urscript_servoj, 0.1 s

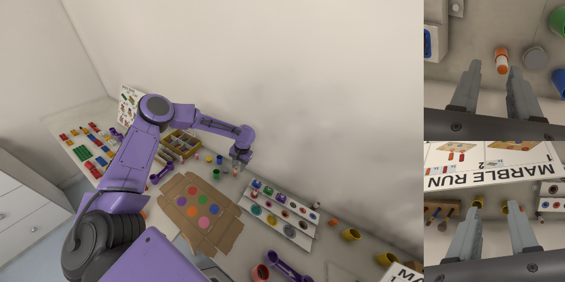R joints 170 -19 -29 112 48 -83 -22, 417 -339 319, 0 1 -100, -18 98 1, 33. L joints 116 31 45 90 -45 -72 62, 553 191 90, 1 -1 -100, 2 100 -1, 33. Torso joints 714. Base. Head 35 42. Camera 119 48 657, 61 43 -67, 57 -82 0
servoj([2.9606, -0.3389, -0.4988, 1.9494, 0.8337, -1.4489, -0.3868]) # right
rq_move(166) # right
servoj([2.0320, 0.5422, 0.7825, 1.5660, -0.7772, -1.2534, 1.0777]) # left
rq_move(166) # left
set_torso([0.714])
set_base([0.000, 0.000, 0.0000])
set_head([0.6098, 0.7318])

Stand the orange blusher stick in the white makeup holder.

servoj([2.9605, -0.3385, -0.4997, 1.9500, 0.8331, -1.4485, -0.3878]) # right
servoj([2.0193, 0.5479, 0.7798, 1.5299, -0.7553, -1.2743, 1.0440]) # left
set_base([0.000, 0.000, -0.0002])
set_head([0.6071, 0.7323])
